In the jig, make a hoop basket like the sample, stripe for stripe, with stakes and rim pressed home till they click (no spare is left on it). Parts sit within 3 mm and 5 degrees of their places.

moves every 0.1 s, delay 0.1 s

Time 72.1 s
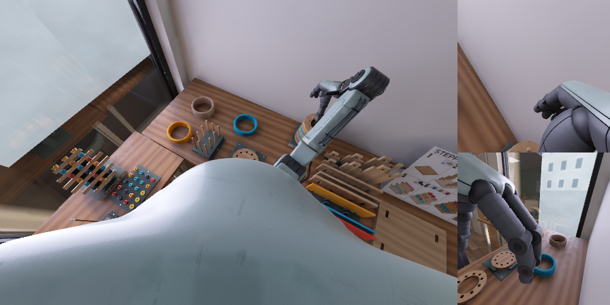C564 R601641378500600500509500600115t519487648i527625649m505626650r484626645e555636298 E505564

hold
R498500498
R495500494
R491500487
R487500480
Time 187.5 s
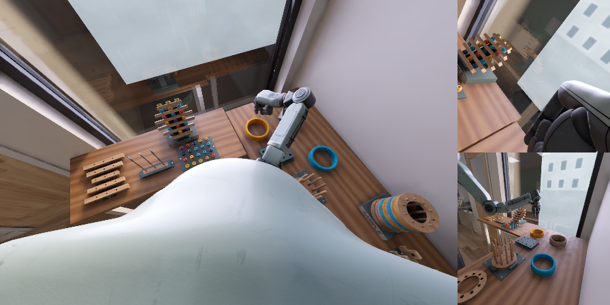C564 R541671394482597515426476562000t527553597i523558649m507552590r486549580e535645299 E505564

B522501546
B519501540
B516501535
B513501529
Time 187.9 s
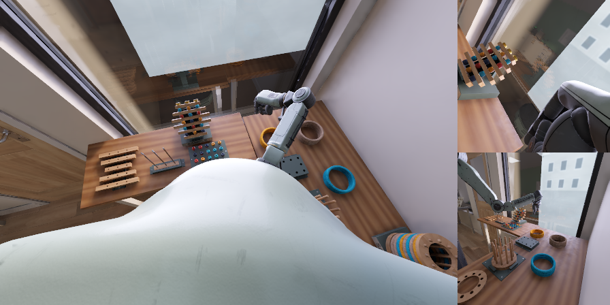C564 R541671394482597515426476563000t527553597i523558649m507552590r486549580e535645299 E505564

R501500499 B510501521
B506501513
R502499499
hold
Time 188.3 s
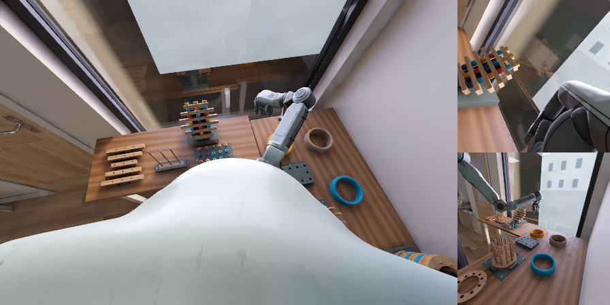C564 R542671394482597515426476563000t527553597i523558649m507552590r486549580e536645299 E505564

hold
hold
hold
hold
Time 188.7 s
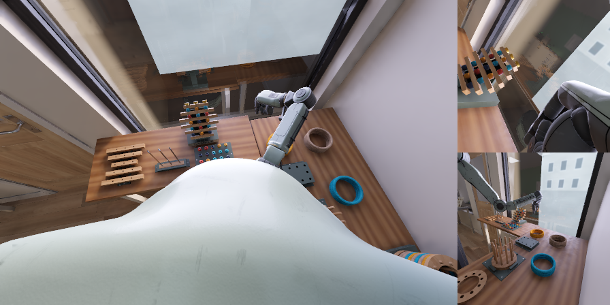C564 R542671394482597516426476562000t527553597i523558649m507552590r486549580e536645299 E505564

hold
hold
R500502500 B500500500
R500508500e500508500
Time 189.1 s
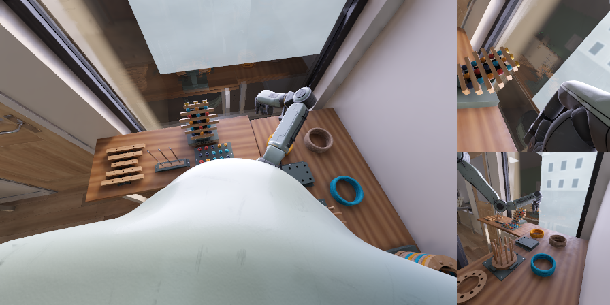C564 R542671394482597516426476562000t527553597i523558649m507552590r486549580e535645299 E505564

R500516500e500517500
R500521500e500521500
R500519500e500520500
R500513500e500516500
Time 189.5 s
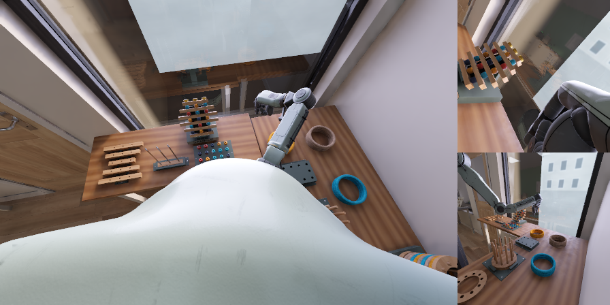C564 R542672394482597516426476563000t527553597i523558649m507552590r486549580e535645299 E505564

R500505500
hold
hold
hold
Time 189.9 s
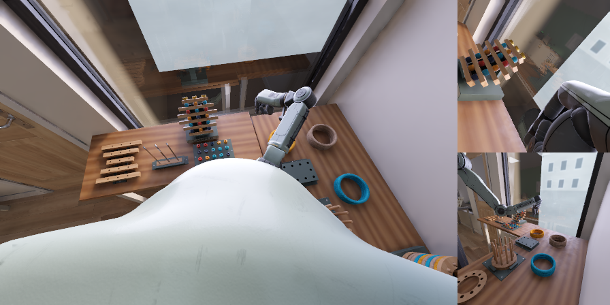C564 R542671394482597516426476562000t527553597i523558649m507552590r486549580e536645299 E505564

hold
E497500
E482500
E454500
E421500
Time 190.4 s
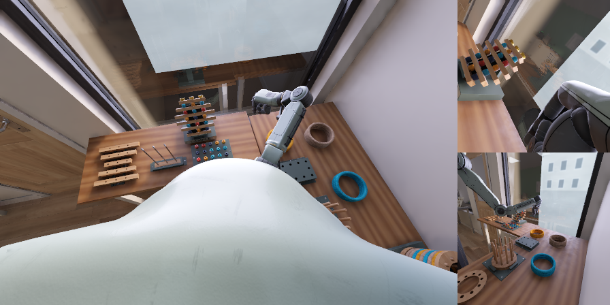C564 R530671397481597514421476557000t527553597i523558649m507552590r486549580e531645301 E501564

E391500
E369500
E360500
E363500
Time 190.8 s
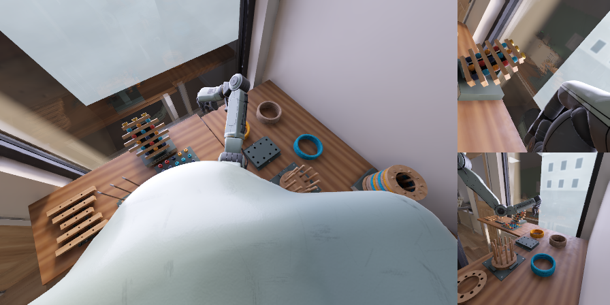C564 R446671388476597503403476510000t527553597i523558649m507552590r486549580e494645306 E471564

E379500
E406500
E441500
hold
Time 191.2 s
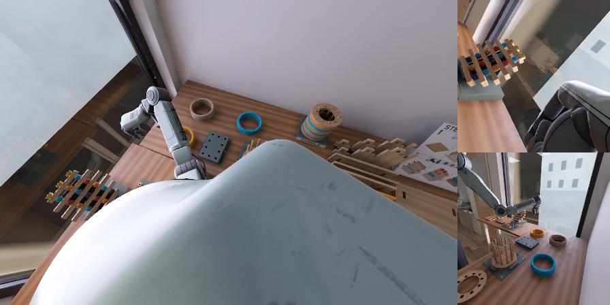C564 R385671347477597492409476466000t527553597i523558649m507552590r486549580e464645295 E445564

hold
hold
hold
hold
hold
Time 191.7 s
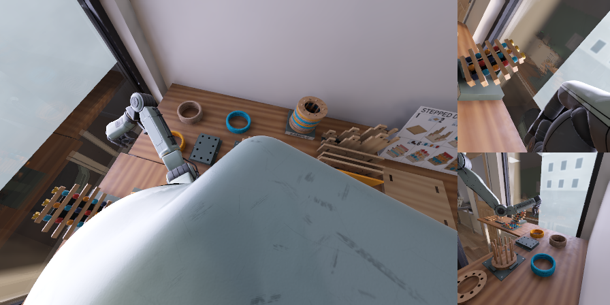C564 R381671343478597491410476463000t527553597i523558649m507552590r486549580e462645293 E443564

hold
Rt499500507i499511503m500501503
Rt496489533i497542504m499511521r500502509
Rt495460549i500571494m497547544r498522542
Rt495424535i504581476m498587537r496572553
Rt496414500i507559473m499591514r495601531
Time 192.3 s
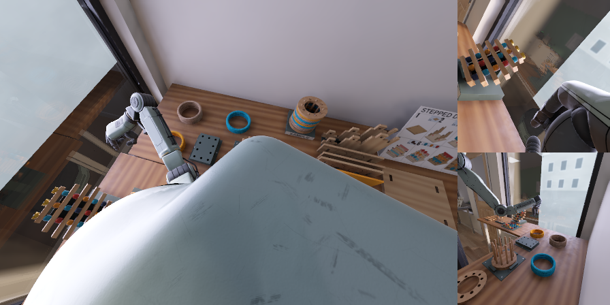C564 R380671343478597491410476463073t522517645i522624647m505594634r484569622e462645293 E443564

Rt499442485i505528482r500586501
Rt500472481i502509492
Rt499493492i501503496m500507496r502514492
hold
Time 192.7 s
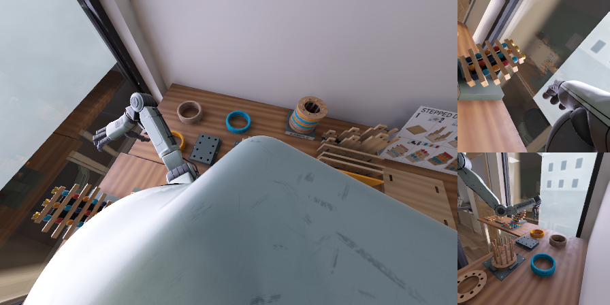C564 R380671343478597491410476463115t521457628i527653627m505655627r484655624e462645293 E443564

R501501501t499505505i500498502m500498502r500498502
R505502507500503499500t500505503i500496505m500495505r500495505
R511504515500506499500t500504502
R520508526500510498500t500503503i500496504m500495504r500496505
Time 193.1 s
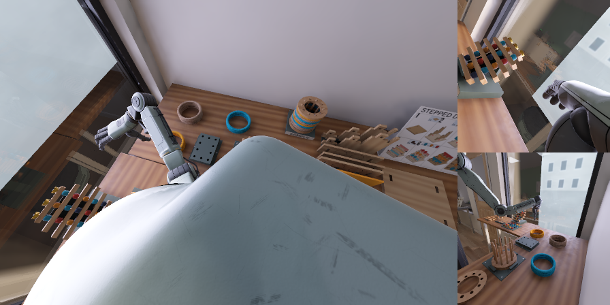C564 R383672346478597492409477467115t520462630i527651630m505651631r484652627e463645294 E443564

R527511535499514497500t500504502i500499500m500500499r500497503
R530512540499516497500t500514508i500493504m500497501
R531512541500516496500t500500501i500498502m500498502
R531512540500516496500t500507504i500495503m500497502
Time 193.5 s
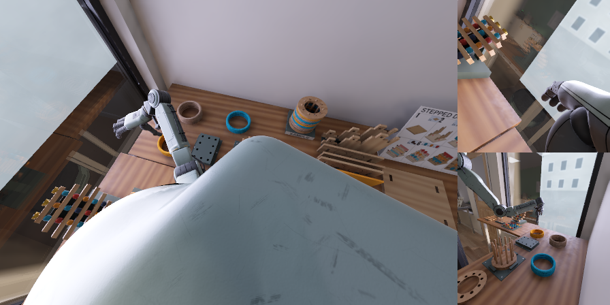C564 R396677363482598495402481489115t520471636i527646634m505648632r484649630e469645297 E443564

R530512541500517496500t500493497i500502499m500501500
R530512541500517496500t500499499i500499500m500501500
R531512541501516496500t500508504i500494503m500497501
R531512541501516496500t500497499i500501500m500500501
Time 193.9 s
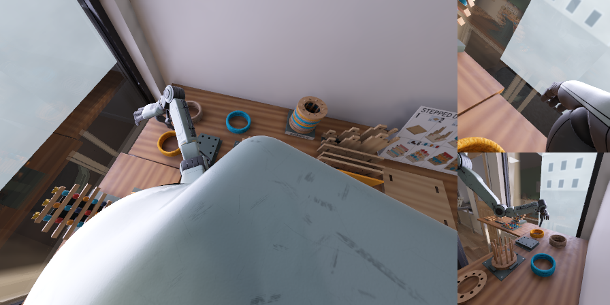C564 R410683382486599498402487514115t520468636i527645634m505648633r484649630e474642302 E443564

R530512541500517496500t500501501i500501500m500499500
R530511542500517496500t500506504i500498501m500498501
R530512542501516496500t500496498i500502500m500500501
R530512541501516496500i500503499
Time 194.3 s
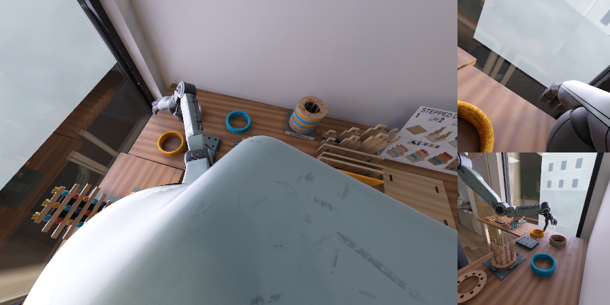C564 R423688400492600500408492539115t520473639i527643636m505646635r484649630e478637310 E443564

R531512541501516496500i500504498m500502500
R529511541501516496500
R527510538500515497500
R520507528501511497500
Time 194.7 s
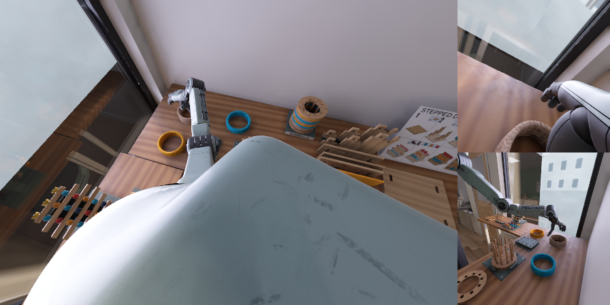C564 R437694418497600500420498560115t519464634i527647634m505648635r484649630e480627320 E443564

R512504517501507498500
R504502507501503499500
hold
R499500500
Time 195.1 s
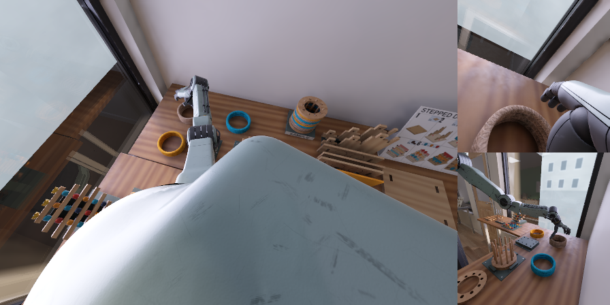C564 R440695422499600501424499565115t519464634i527647634m505648635r484649630e481624323 E443564

hold
hold
R499507499
R498515499
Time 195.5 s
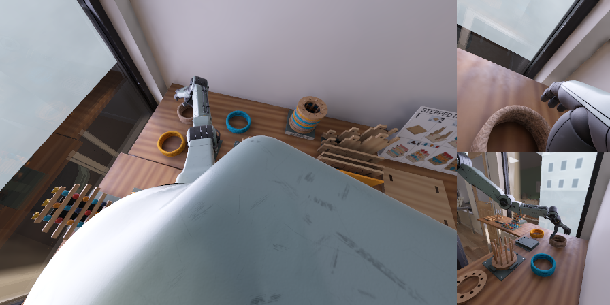C564 R440696423499600501424498565115t519464634i527647634m505648635r484649630e480624323 E443564

R498516499
R499511500
R500507500
R500502500
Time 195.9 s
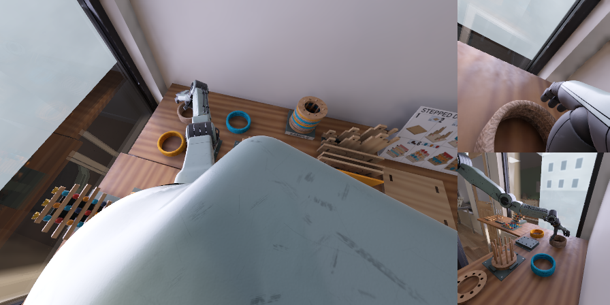C564 R440702422499600501423499564115t519464634i527647634m505648635r484649630e480621324 E443564

hold
Rt500502501i500499501m500498501r500498502
Rt500506503i500495504m500495504r500494505
Rt500509506i500492507m500491507r500491507
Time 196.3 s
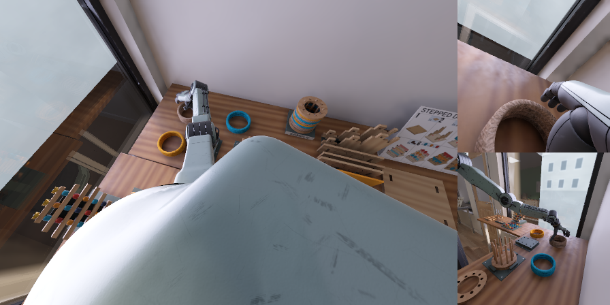C564 R440702422499600501424498564115t519465635i527646635m505646636r484647632e480621325 E443564

Rt500505504i500489508m500490508r500490508
Rt500496498i500489508m500489508r500489508
Rt500496497i500495503m500499500r500494504
Rt500499499i500500499m500502498
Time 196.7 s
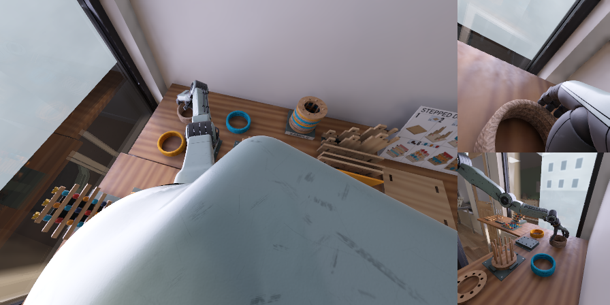C564 R439701423499600501424498564115t519465635i527636643m505636644r484634641e480621325 E443564

Rm500504497
Rt500505503i500499500m500499501r500498501
hold
hold
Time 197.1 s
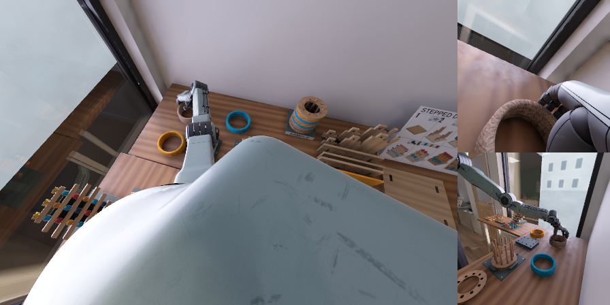C564 R440702422499600501424498564115t520468637i527638641m505638642r484633642e480621325 E443564

Rt500501500
hold
R500496500
R500491499t499500500
R500485499
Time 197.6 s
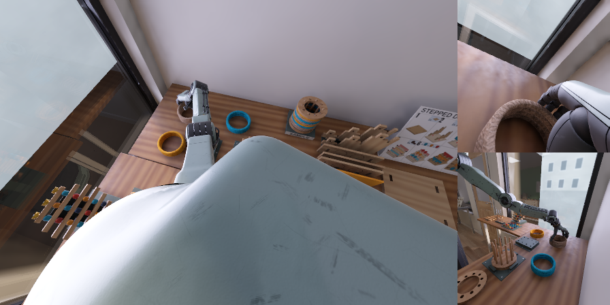C564 R440700422499600501424498564115t520469637i527637642m505638643r484632642e480623323 E443564

R501481498500501500500
R507484494500503500500
R514491488500505499500
R517493485500506499500
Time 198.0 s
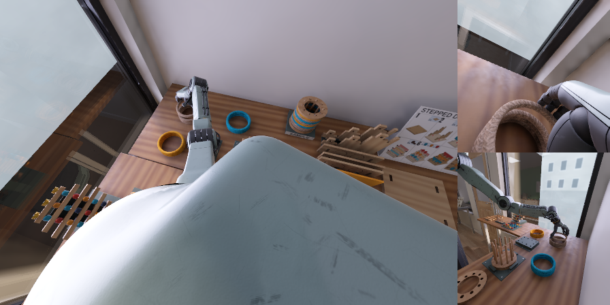C564 R442694420499600501426498567115t519469637i527637642m505637643r484632642e482631317 E443564

R519491482500507500500i500498501m500499500r500499501
R523490479500508500500
R525490478500509499500
R528489475500510499500t500501501
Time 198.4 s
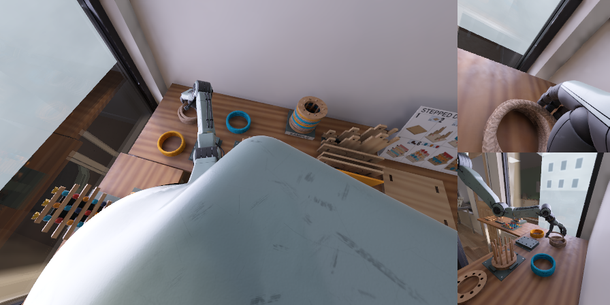C564 R451690412500600503434498575115t519469637i527636642m505637643r484632643e486643305 E443564

R532487472500511499500
R535486470499512499500
R535485469499512499500
R536485468500513499500
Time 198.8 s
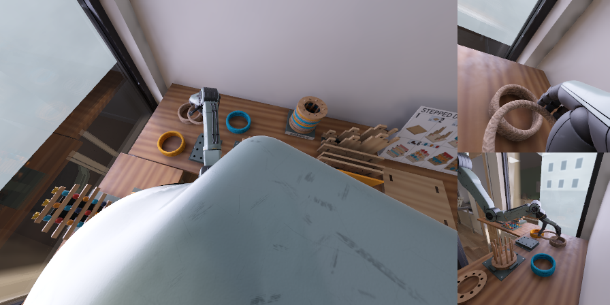C564 R466683400501600503448498586115t519469638i527636642m505637643r484631643e491652290 E443564

R536486468500513499500
R536486468499512499500
R536485469499512499500
R536485469499513498500
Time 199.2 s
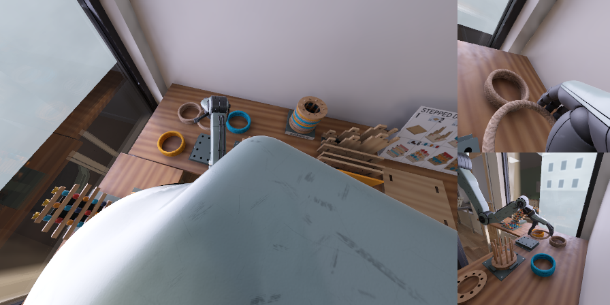C564 R482677385502600504466497594115t519469638i527636642m505637643r484631643e494658277 E443564

R536485469499513498500
R536486469499513499500t500501500i500498501m500499501
R536487469499513499500
R537490468500513498500r500499500
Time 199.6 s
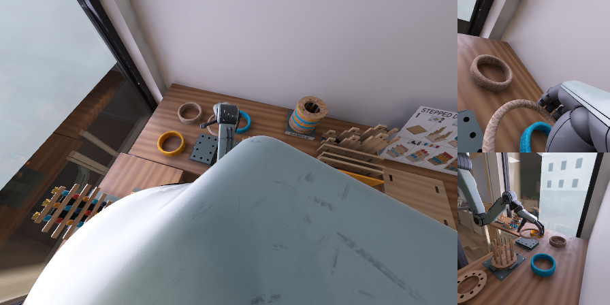C564 R498670371504600504486497599115t519470638i527636643m505636643r484631643e496661267 E443564

R538494468500513498500i500498501m500499500
R538497467499513499500
R538498468499513499500
R538499468500513498500
